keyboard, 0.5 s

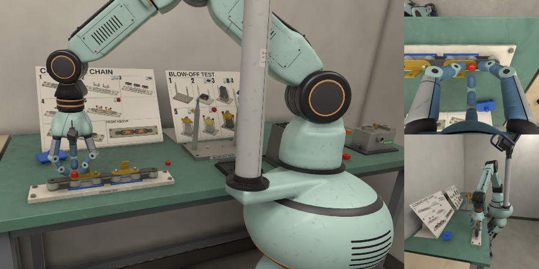R -298 329 673, 0 100 0, -99 0 11, 26, tips 0 -21 146, 18 11 147, -18 10 147. Base. Camera 394, 2 31 95, 100 -7 0

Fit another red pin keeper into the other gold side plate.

> d39 r44 w84 e15 j3
